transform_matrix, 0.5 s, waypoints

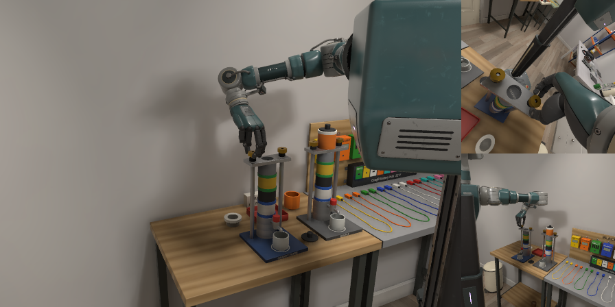R 337 -403 300, 1 0 -100, -68 73 0, 31, tips 15 23 124, 24 69 125, 6 70 125, -10 40 63, -22 39 56. Base. Camera 169 578 595, 22 -93 -29, -97 -23 -1
matrix: -0.733 -0.680 0.010 0.337 -0.680 0.733 0.004 -0.403 -0.010 -0.004 -1.000 0.300; gripper: 0.031; thumb: 0.015 0.023 0.124; index: 0.024 0.069 0.125; middle: 0.006 0.070 0.125; ring: -0.010 0.040 0.063; little: -0.022 0.039 0.056
base: 0.000 0.000 0.000

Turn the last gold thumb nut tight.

matrix: 0.310 -0.951 0.010 0.336 -0.951 -0.310 0.001 -0.404 0.002 -0.010 -1.000 0.300; gripper: 0.032; thumb: 0.014 0.023 0.124; index: 0.024 0.070 0.125; middle: 0.006 0.069 0.125; ring: -0.010 0.040 0.066; little: -0.022 0.039 0.059
